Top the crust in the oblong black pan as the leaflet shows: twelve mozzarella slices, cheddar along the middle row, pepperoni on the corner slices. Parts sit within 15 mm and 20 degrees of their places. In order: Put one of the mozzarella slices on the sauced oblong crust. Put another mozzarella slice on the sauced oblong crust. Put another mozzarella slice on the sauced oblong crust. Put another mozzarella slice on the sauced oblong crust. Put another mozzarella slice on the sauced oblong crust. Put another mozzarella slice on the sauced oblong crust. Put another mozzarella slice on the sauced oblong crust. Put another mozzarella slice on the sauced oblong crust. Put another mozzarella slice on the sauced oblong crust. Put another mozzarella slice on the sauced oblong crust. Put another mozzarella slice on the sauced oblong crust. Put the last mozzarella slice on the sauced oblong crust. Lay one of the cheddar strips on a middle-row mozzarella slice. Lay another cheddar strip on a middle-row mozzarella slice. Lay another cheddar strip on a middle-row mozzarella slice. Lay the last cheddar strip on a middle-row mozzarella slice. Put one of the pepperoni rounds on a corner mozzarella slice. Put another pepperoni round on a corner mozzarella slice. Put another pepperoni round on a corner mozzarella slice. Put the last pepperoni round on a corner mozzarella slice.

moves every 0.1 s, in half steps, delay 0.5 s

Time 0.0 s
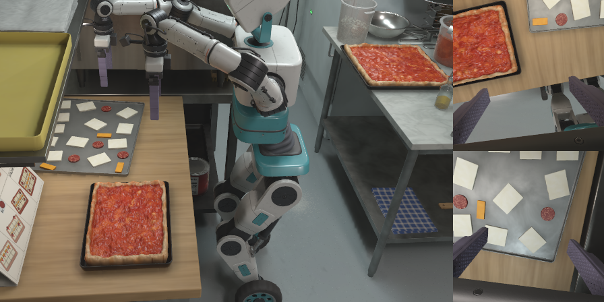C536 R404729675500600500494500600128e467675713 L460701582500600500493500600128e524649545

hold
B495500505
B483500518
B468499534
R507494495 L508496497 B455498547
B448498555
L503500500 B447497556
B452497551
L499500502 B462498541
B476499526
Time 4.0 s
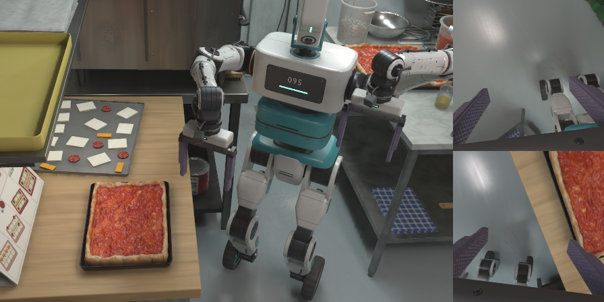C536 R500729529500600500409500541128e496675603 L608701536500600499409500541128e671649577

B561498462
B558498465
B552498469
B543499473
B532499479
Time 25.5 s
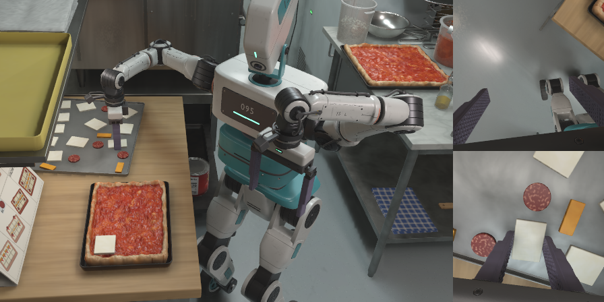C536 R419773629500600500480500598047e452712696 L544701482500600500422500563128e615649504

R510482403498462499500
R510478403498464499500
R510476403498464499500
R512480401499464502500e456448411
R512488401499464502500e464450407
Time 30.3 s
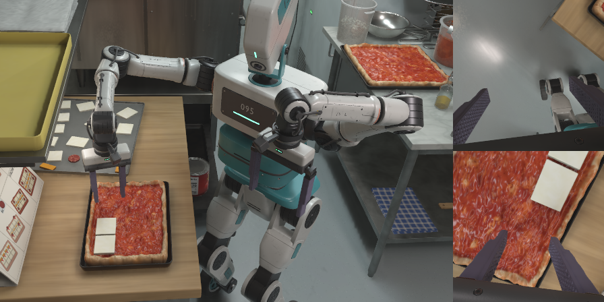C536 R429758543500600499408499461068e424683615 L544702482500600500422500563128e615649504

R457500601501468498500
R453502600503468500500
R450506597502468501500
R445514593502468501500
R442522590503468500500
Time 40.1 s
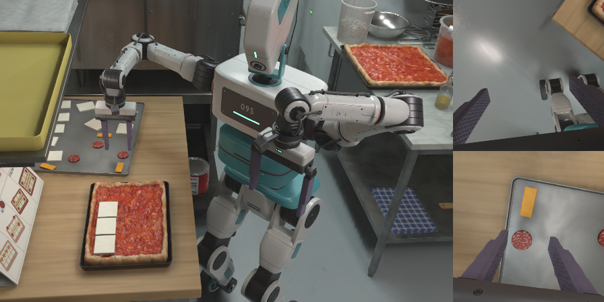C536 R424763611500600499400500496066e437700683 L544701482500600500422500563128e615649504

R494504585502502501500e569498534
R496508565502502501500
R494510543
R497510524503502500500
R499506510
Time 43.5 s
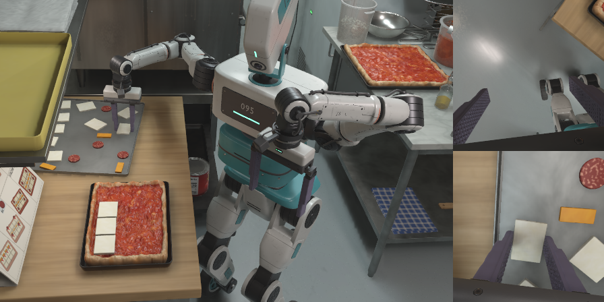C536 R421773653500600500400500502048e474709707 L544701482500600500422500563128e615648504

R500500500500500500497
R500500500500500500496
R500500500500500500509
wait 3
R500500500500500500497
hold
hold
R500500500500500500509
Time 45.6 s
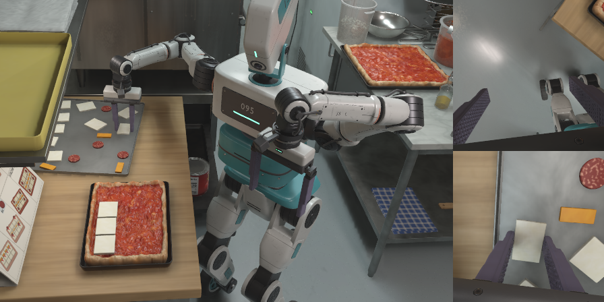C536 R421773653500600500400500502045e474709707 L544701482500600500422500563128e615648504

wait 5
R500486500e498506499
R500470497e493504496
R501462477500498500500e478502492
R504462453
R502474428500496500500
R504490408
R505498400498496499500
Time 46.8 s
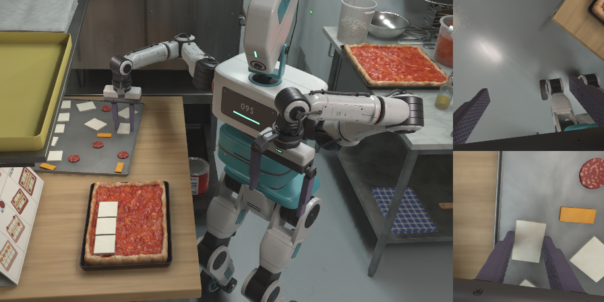C536 R421772653500600500400500502046e474709707 L544701482500600500422500563128e615648504

R506498399498496499500
R507498400498496499500
R507496400500496500500
R506486402500496500500
R503478402497496500500
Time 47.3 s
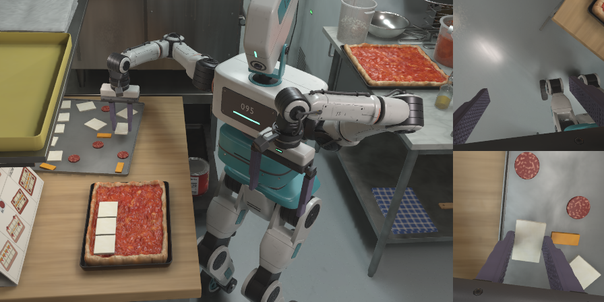C536 R422764638499600500400499499046e460707702 L544701482500600500422500563128e615648504

R505476403497496500500
R506478402497496500500
R505486400499496502500e457472407
R505494400500496500500
R505498400500496500500
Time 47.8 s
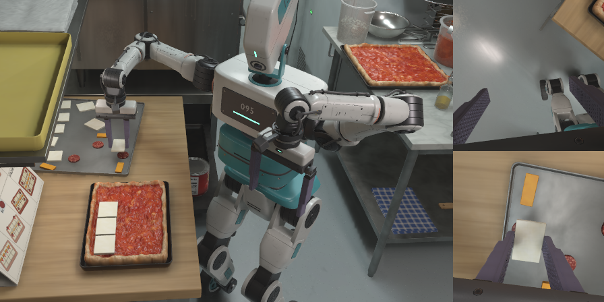C536 R424763610500600501400500496046e438700683 L544701482500600500422500563128e615648504

R507500400497496500500
R506502399497496500500
R505506403499496502500
R503512420
R502518440497498500500
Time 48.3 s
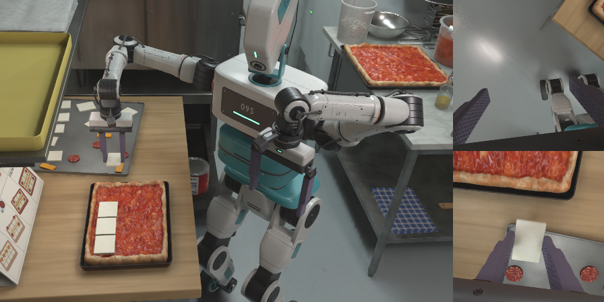C536 R425758583500600501400500492046e424693658 L544701482500600500422500563128e615648505

R501520466497498500500e502498470
R500518484e502496486
R500510494e500504497
hold
hold
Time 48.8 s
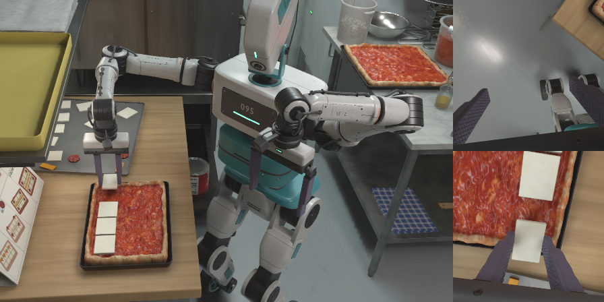C536 R426760557500600501401500489046e420691631 L544701482500600500422500563128e615648505

hold
R502508501
R502516501500500500514
R500516500
R500508500
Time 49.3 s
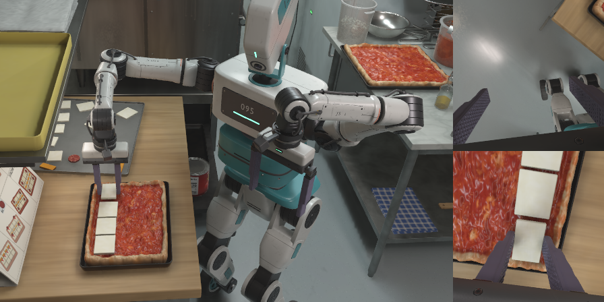C536 R426763552500600500401500488046e421692627 L544701482500600500422500563128e615648505

R500502500
hold
hold
hold
hold
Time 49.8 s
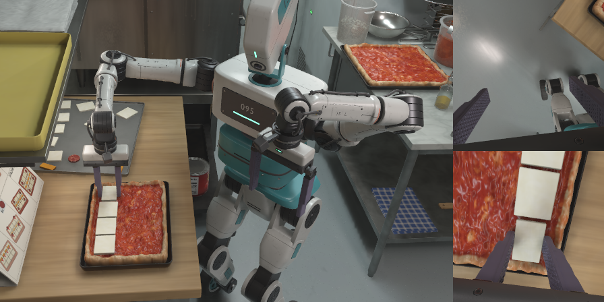C536 R427766552500600500401500488046e421693627 L544701482500600500422500563128e615649504

R500484500
R499470504
R499464526503500500500
R498468551503498500518
R494480577503498500500
R487492594504500501500
R479498601506500500500
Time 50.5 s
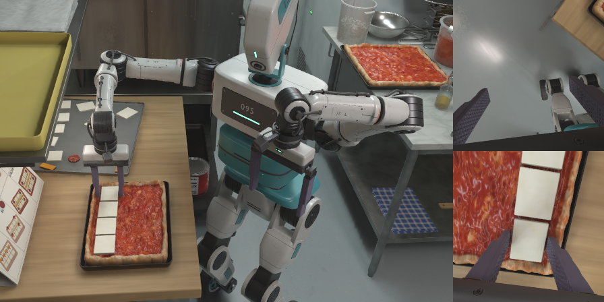C536 R427765552500600500401500488060e421692627 L544701482500600500422500563128e615649504

R471500600506498500500e514506587
R463502595506498500500e518508582
R451502590506500500500e520512571
R437508581507500501500
R428514570
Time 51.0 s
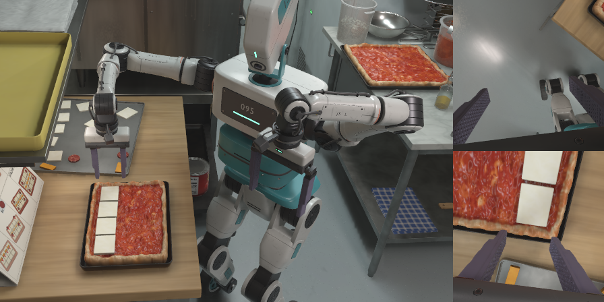C536 R425758568499600502401500487078e421691642 L544701482500600500422500563128e615649504

R420518558506500500500
R411518547506500502500
R404516533506498502500
R401514522506498502500
R399510510
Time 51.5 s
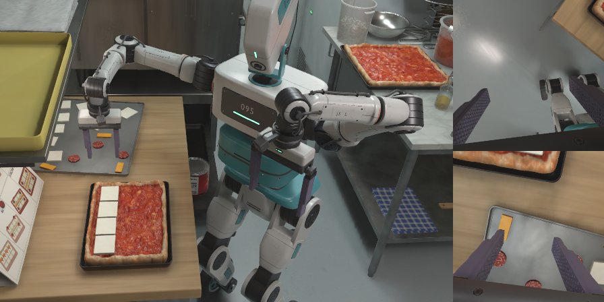C536 R413759593499600506401500486078e426695663 L544701482500600500422500563128e615649504

R400508503503500503500e481488443
R415506497505500504500
R433504495
R457508494
R474508493500498503500
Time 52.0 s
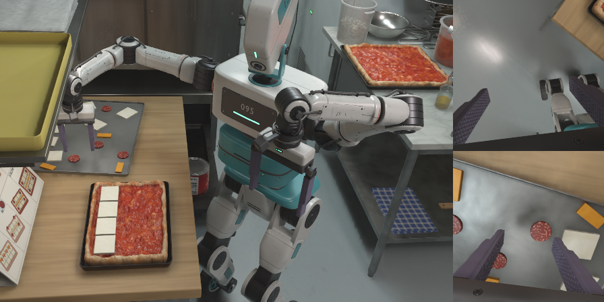C536 R389763606499599511401501485078e426696664 L544701482500600500422500563128e615649505

R488504495
R497502497502500501500
hold
hold
R498514499
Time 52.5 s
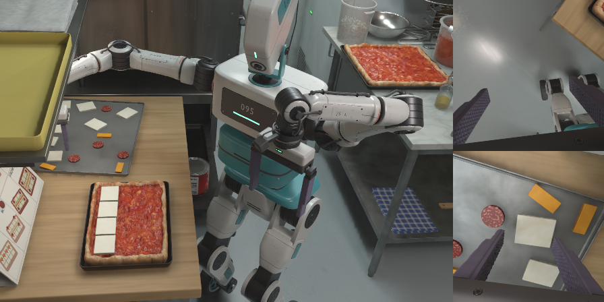C536 R368766606499599513401501485078e422695651 L544701482500600500422500563128e615649505

R498526499499502502497
R500528497
R500522497500500500500
R500514500500500500497
R500508500
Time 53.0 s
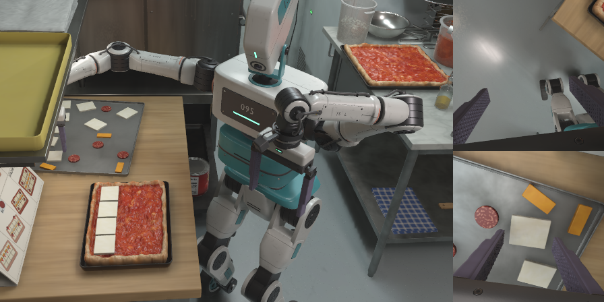C536 R367766605498599514401500485078e421695649 L544701482500600500422500563128e615649505

R500502500500500500497
R500500500
R500500500500500500497
hold
hold
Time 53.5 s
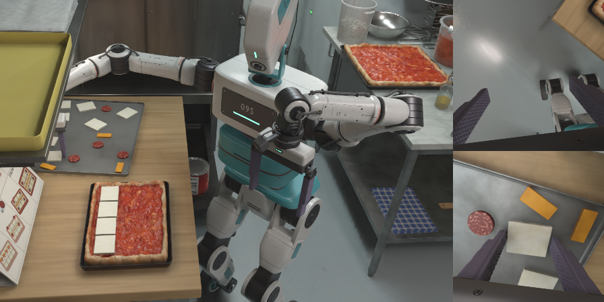C536 R367772605498599514401500486071e421697648 L544701482500600500422500563128e615649505

R500500500500500500497
hold
hold
R500502500500500500497
hold
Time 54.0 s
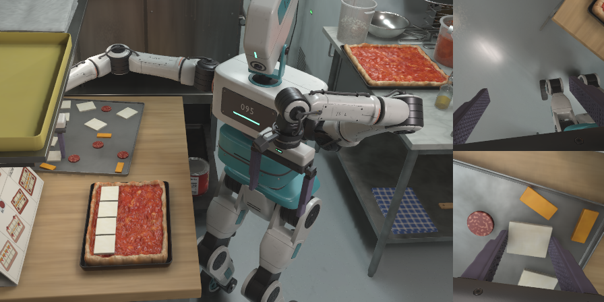C536 R367773605498599514401500486066e421697648 L544701482500600500422500563128e615649505

hold
hold
R500500500500500500497
R500500500500500500496
hold
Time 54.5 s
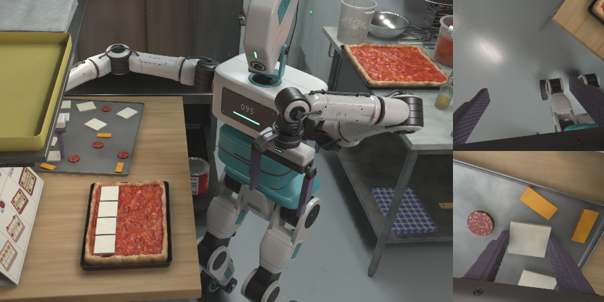C536 R367773605498599514401500486062e421697648 L544701482500600500422500563128e615649505

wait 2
R500486500
R503470497500498500500
R519462482500490500500
R537462466500480500500
R556470448500472503500
R569476436500468503500e502488501
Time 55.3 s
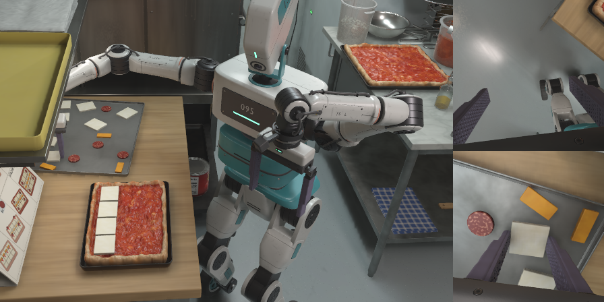C536 R367773605498599514401500486058e421697648 L544701482500600500422500563128e615649505

R575476430499466502500e498486487
R574474427500466500500e497484476
R573480426500464500500e497486470
R573488423497464500500
R571496421497466500500
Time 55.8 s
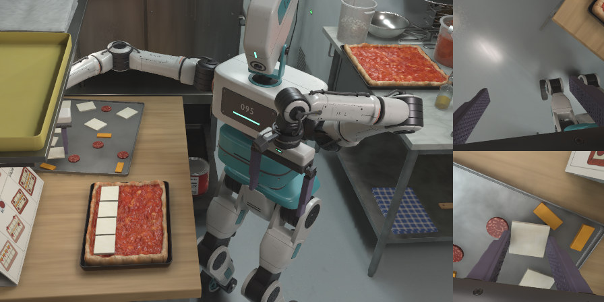C536 R374764598495599513404499472058e422695650 L544701482500600500422500563128e614649505

R570500420500466500500
R569500417500466500500
R568500416497466500500e502490440
R567500417497464500500e504488440
R565498416497464500500e508490433
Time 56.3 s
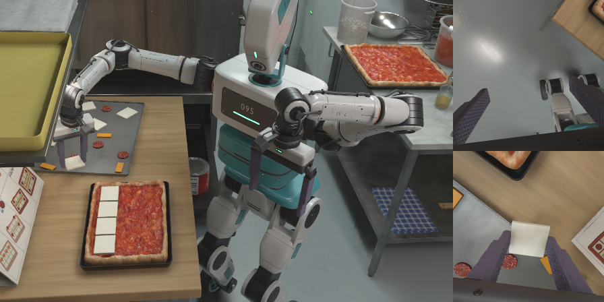C536 R394758578489599510419496442058e421691644 L544701482500600500422500563128e614648504

R563500412497466500500
R562500411497466500500
R562500411497464500500
R559500411497464500500
R558500410494466500500e530496426
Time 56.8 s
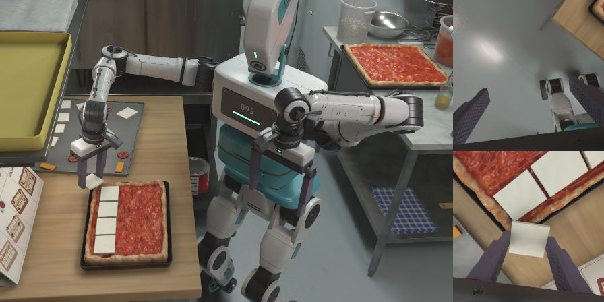C536 R413758555485599504442495418058e421689627 L544701482500600500422500563128e615648504

R557500407494466500500
R555500407497464500500
R553502408497466500500
R544508422497470500500
R531512440496476499500
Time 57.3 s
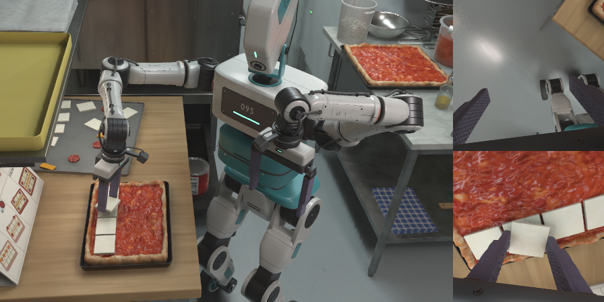C536 R430758530485599498473494404058e426689606 L544701482500600500422500563128e615648505

R517514462497486500500
R509512481497492500500
R504508493497496500500
hold
hold
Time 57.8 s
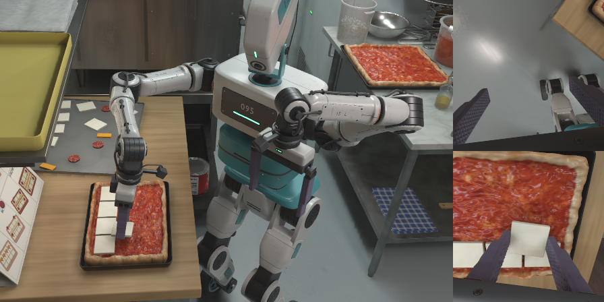C536 R445759506487599491504492400058e438691585 L544701482500600500422500563128e615648504

R500510500
R500518500500500500513
R499516502e500500500
R500508500
hold
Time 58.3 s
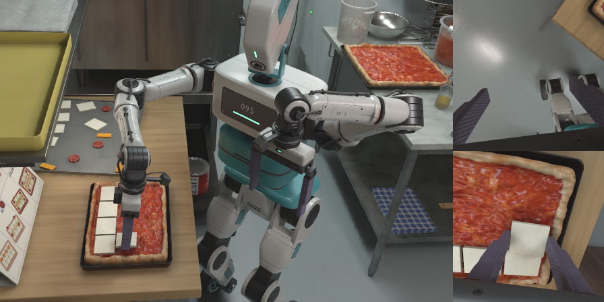C536 R448762500488599489512490401058e441693582 L544701482500600500422500563128e615648504

R500500500
hold
hold
hold
R500484500
